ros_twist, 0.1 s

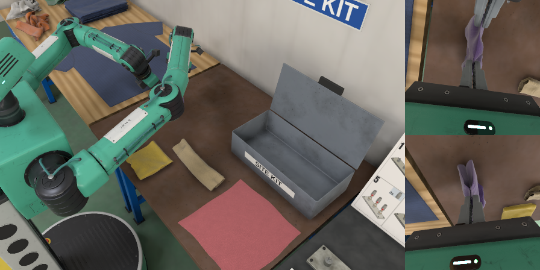R 669 87 139, -27 0 -96, 2 -100 0, 3. L 582 89 141, 40 1 -92, 2 -100 0, 4. Base. Camera 48 -903 1012, 42 56 -71, 78 -62 -2

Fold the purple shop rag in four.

right_twist: {linear: {x: -0.016, y: 0.068, z: 0.047}, angular: {x: -0.01, y: 0.01, z: -0.06}}
right_gripper: {position: 0.006}
left_twist: {linear: {x: -0.015, y: 0.081, z: 0.038}, angular: {x: -0.04, y: -0.02, z: -0.06}}
left_gripper: {position: 0.000}
cmd_vel: {linear: {x: 0.000, y: 0.000}, angular: {z: 0.00}}
